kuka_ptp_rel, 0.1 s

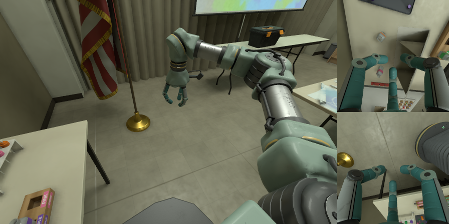R joints 100 52 -90 87 -126 121 51, 533 -351 283, 0 0 -100, -54 84 0, 35, tips 0 -26 146, 22 13 146, -22 13 146. L joints 121 78 -112 68 -131 126 -115, 397 651 294, -1 -1 -100, 50 -86 1, 28, tips 0 26 145, 17 -10 143, -17 -10 143. Torso joints 375. Base. Camera 98 -43 660, 66 -40 -64, -52 -86 0

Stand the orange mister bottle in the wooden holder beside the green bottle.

L: PTP_REL {A1 -4.61, A2 -0.56, A3 1.02, A4 -3.67, A5 3.42, A6 -4.65, A7 1.25}
L: GRIP(44.2)
